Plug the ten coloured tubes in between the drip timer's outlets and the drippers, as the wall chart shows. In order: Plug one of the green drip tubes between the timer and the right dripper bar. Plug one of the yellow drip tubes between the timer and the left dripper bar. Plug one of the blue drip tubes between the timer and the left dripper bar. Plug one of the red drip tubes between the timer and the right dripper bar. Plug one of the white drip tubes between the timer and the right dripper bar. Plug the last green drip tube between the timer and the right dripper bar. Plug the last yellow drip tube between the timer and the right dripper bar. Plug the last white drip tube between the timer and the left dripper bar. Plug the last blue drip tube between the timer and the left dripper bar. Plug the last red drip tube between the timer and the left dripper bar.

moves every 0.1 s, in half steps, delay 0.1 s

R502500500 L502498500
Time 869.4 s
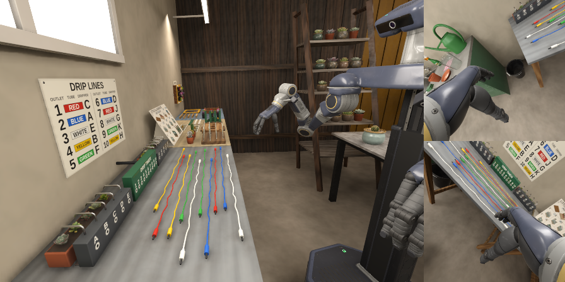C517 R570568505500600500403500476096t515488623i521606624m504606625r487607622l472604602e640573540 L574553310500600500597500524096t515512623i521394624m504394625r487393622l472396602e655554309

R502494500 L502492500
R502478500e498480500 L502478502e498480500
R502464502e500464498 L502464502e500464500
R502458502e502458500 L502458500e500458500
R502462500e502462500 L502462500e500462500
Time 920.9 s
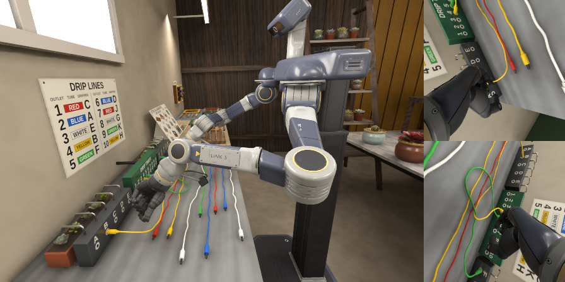C517 R451592474446569548451520416009t518530606i518565608m506543574r490540566l479539560e513555545 L446592366460566436554461426009t517470606i518435608m506457574r490460566l479461559e547548343

R533498543496530504500 L538498495502462502500e506514506
R535498543496530504500 L540498495504464504500e508514506
R535498541496530504500 L540498495506464506500
R533500541496530504500 L538498493508464508500
R533500541496530504500 L538498495508466510500
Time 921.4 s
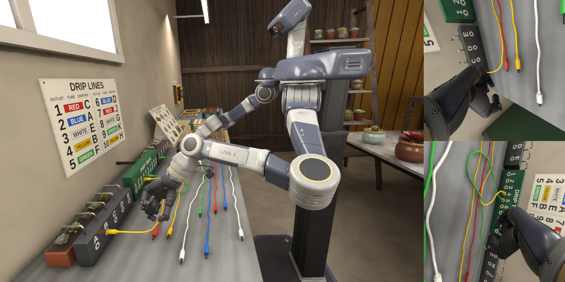C517 R461592486459570558428514432009t518530606i518565608m506543574r490540566l479539560e519561548 L457592364482568429578466448009t517470606i518435608m506457574r490460566l479461559e550553344

R533500543496530504500 L538500495508466512500
R533500543496530504500 L538500495508466514500
R535500541496530504500 L540500493508468516500
R535502543496530504500 L540500495506470518500
R535502543496530504500e522512510 L540502495506470520500
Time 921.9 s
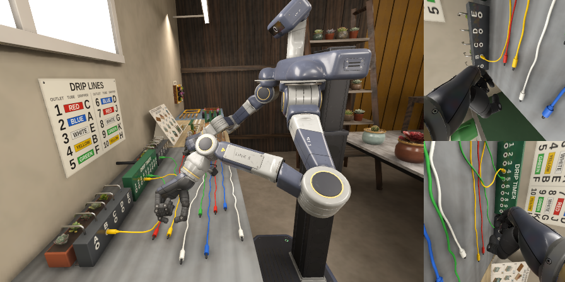C517 R470592497473571565411508454009t518530606i518565608m506543574r490540566l479539560e526567550 L468592362495573432594481473009t517470606i518435608m506457574r490460566l479461559e558562348

R537502547496530504500e522512510 L542504493506470520500
R539504549496530504500e528516511 L544508493504470520500e544530523
R541510553496532504500 L546514493502478514500e548524521
R543518557496536506500 L546522493500486510500e554516521
R545532557496536506500 L542536495
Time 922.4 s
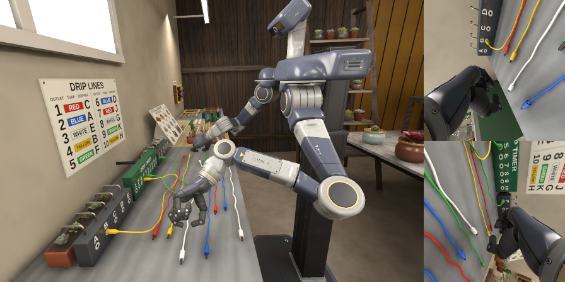C517 R481594511490574567402503482009t518530606i518565608m506543574r490540566l479539560e535571553 L480595360499575434600499496009t517470606i518435608m506457574r490460566l479461559e571571354

R541546551496532504500 L532546497500498500500e538492499
R529552533496520502500 L520546498e516478482
R514548516498508500500 L510538498e502476476
R506528506 L504522500e498486486
R502508502 Le498496496
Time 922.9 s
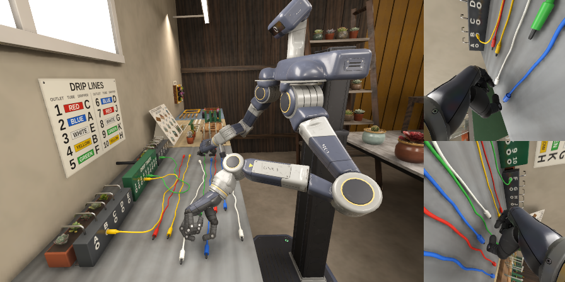C517 R489606520501576565400500502009t518530606i518565608m506543574r490540566l479539560e547575557 L486606359499575434600499498009t517470606i518435608m506457574r490460566l479461559e580568353

hold
hold
B499500500
B493500500
B486500500
B485500500
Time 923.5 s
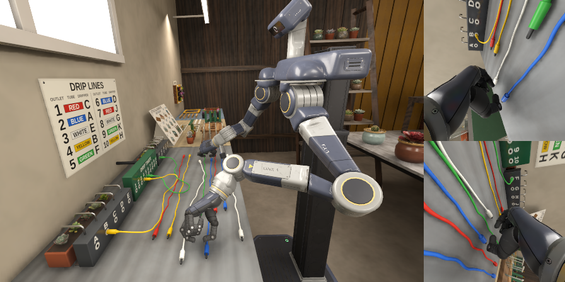C517 R489607520501576565400500502009t518530606i518565608m506543574r490540566l479539560e549575557 L486607359500575434600499498009t517470606i518435608m506457574r490460566l479461559e581568353

hold
hold
hold
hold
hold
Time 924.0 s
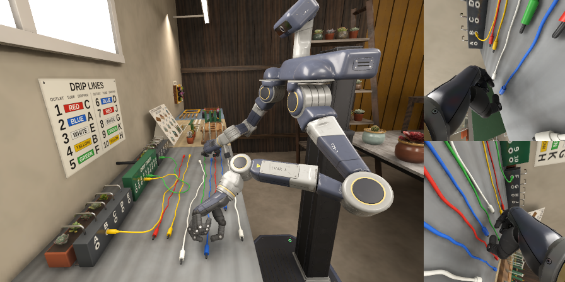C517 R494607520501576565400500502009t518530606i518565608m506543574r490540566l479539560e553575557 L491607359499575434600499498009t517470606i518435608m506457574r490460566l479461559e585568353

hold
hold
hold
hold
hold
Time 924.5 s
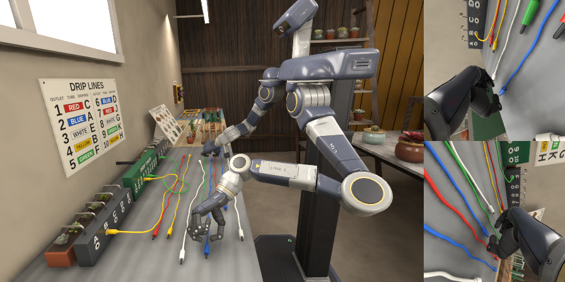C517 R494606520501576565400500502009t518530606i518565608m506543574r490540566l479539560e553575557 L491607359499575434600499498009t517470606i518435608m506457574r490460566l479461559e585567353

hold
hold
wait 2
R504508500 L502508500e498496496
R504518500 L504518498e498488490
R504526500 L504524496500500502500e494482484
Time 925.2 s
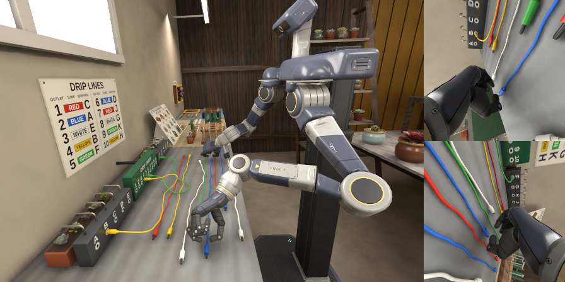C517 R494607520501576565400500502009t518530606i518565608m506543574r490540566l479539560e553575557 L491607359499575434600499498009t517470606i518435608m506457574r490460566l479461559e585567352

R504528500 L502526498e488480480
R502524502 L502524500e486484484
R502518500 L502518500e490488490
R502510500 L502510500e494494496
Ri500499500 L502506502e496498498
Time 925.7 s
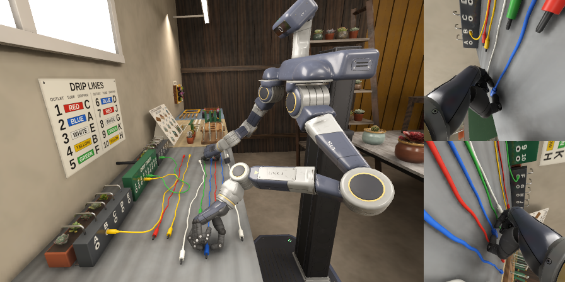C517 R494613520501576565400500502009t517530606i518565607m506543574r490540566l479539560e554576557 L491613359499575434600500498009t517470606i518436607m506457574r490460566l479461559e582563348

Lt501498499i500503499m500500499r500500499l500500499
Ri500499501 Lt501495498i501506498m501500497r500500497l500500498
Rt500504501i500496501 Lt502492497i502509497l501500497
Lt502491497i502509497m500500497r500500497
Ri501495500 Lt501493498i501507498m500500497r500500497l501499497
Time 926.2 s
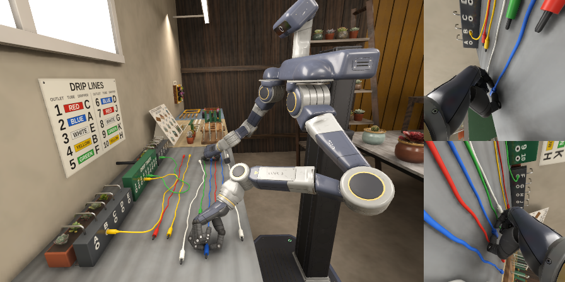C517 R494613520501576565400499502009t517530606i518564608m506543574r490540566l479539560e554576557 L491614359498575434600501498002t518465604i519440605m507457571r490460564l479461558e582562348

Rt501503500i501495500 Lt501492497i501508497m500500497r500500497
Ri501495500 Lt501492497i501509497m500500497r500500497l500500498
Ri500495500 Lt501492497m500500497r500500497l500500498
Rt501497500i500495500 Li502510496m500500497l500500498
hold
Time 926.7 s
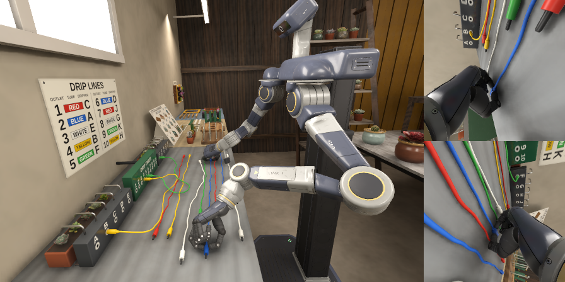C517 R494613520500576565400499502003t516534607i518561608m506543574r490540566l479539560e554576557 L491614359498575434600501498001t517464605i518440606m506457566r490460559l479461554e582562348

Ri501495500 Lt502491496m500499498r500499498l500499499
R506508500
Ri501495500
Rt501502499i500498499 Lt501491496m500499499r499499499l500499499
Rt501507497i501494497m500500498r500500498l500500498
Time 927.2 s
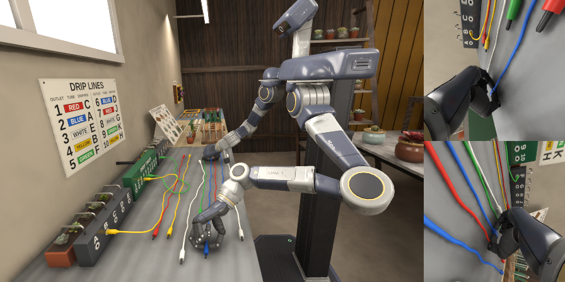C517 R494613520500576565400499502004t517532606i519558607m506543574r490540566l479539560e554576557 L491613359498575434600501498001t518464605i519440606m506456563r491459557l479459552e582562348

Rt502511495i502491495m500500497r500500497
Rt502511495i502490495m500500497r500500497l501500497 Lt501490496i501510496r500498499
Rm500500497r500500497
Rm500500497r500500497l501500497
Ri502489495m500500497r500500497
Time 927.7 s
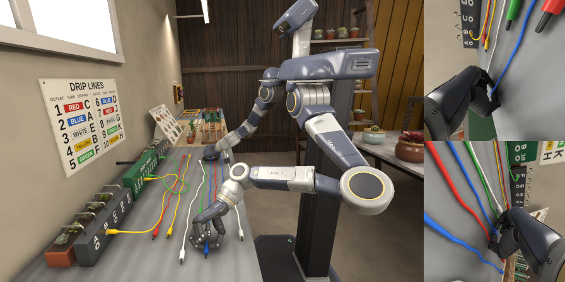C517 R494613520501576565400499502001t517534605i519558606m506543571r490540562l479539557e554576557 L491613359498575434600501498001t517464605i518440607m506455563r490457556l478459551e582562348

R504504498m500500497r500500497l500500498 L502504498
R504500498m500500497r500501497l500500498 L502498500
R504494498 L504492500
R504484496t501511495m500500497l500501498 L502482500
R504476498t501510495i500490495r499501498 L502474502t501494496i501507496
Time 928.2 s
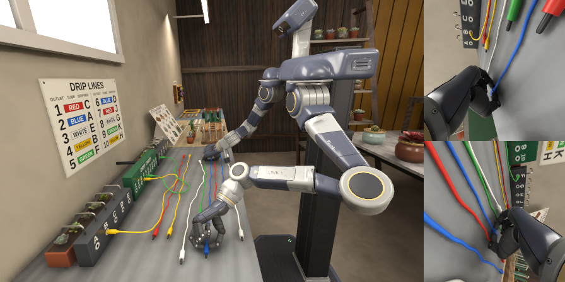C517 R494613520501576565400500502001t517534606i520558607m506543566r490541558l479539553e554576557 L491613359499575434600500498001t517464606i518440607m506455563r490457556l478459551e582562348

R502474498t501506497i500494497m500501498 L502474504t501497498i501505497
R502476498t501505498i501495498r500501499l500501499 L502476504
R502484500m500501499r500502499 L502484502i501504498
Rm500501499l500501499 Lt500495498i501505498
hold
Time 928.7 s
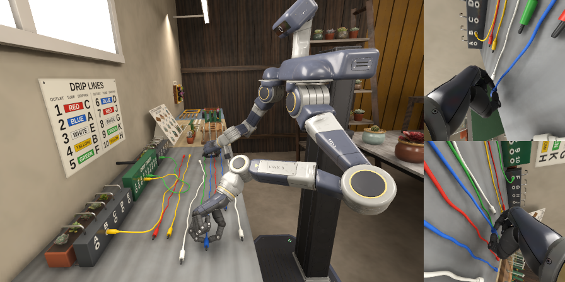C517 R494607519501576565400500502002t517534606i519558608m506544563r490542556l478541551e553576556 L491607359499575434600500498002t518465606i518441607m506455563r490457556l478459551e582561347

hold
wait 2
L502500500
hold
hold
R486486496500494502500t501506497i501494497 L488488504500506496500t500494497i501506497
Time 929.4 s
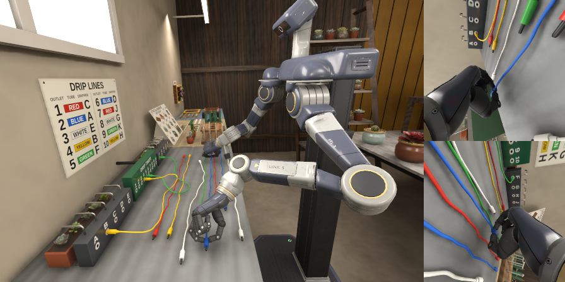C517 R494607519501576565400500502002t517534606i519558608m506545562r490543556l478542551e553576556 L491607359499575434600500498002t518465606i518441607m506455563r490457556l478459551e582561347

R472472491498488506500t501509495i501491495m500500501 L476476508498512492500t501491496i502509496
R462468485496480510500t501510495 L466472511496518488500i502509495
R456470483494476512500i501490495 L462472513496524482500
R456472481494472514500 L460472515496528482500t501490495i501510494
R456476479494470516500t501512494i502489494m500500499 L460476515494528482500t501488494i501512493
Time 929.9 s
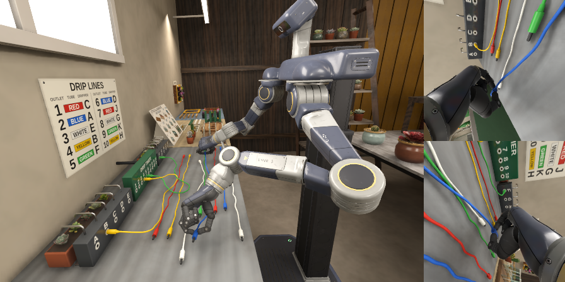C517 R484600516485577562401492486002t517534606i518558608m506545563r490543556l478542551e550573558 L483601362497574433598488483001t518465606i519441608m506455563r490457556l478459551e572556343

R456480481492470514500 L460480515492528482500t501486493i502513492
R456484481492470514500t502512494e499470530 L460482517492530484500t502484491i504515491
R458486477492470514500t502514493i503487492 L460484517492532486500t502482489i504517489
R459488473490468512500t502516491i503485491 L460486519492532488500t502480487i504519487
R461488471490468510500t503518489i504483489 L462486521492530488500t502479486
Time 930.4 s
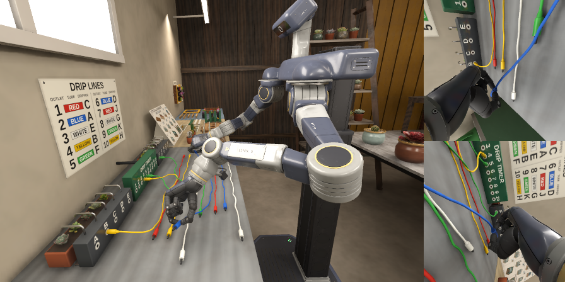C517 R470595508459577549411478460002t517534606i518558608m506545562r490543556l478542551e549566565 L471596366488569429586471458001t518465606i518441608m506455563r490457556l478459551e558545340

R461490469492468510500t503520488i504482488 L462488523494532490500e458464501
R463492467492466510500t503522486i504480486 L462490525494534494500e466466501
R465492463492464510500 L465492527494534496500
R467494461492466508500 L467492529496534496500
R469494459494466506500 L469492531498534498500
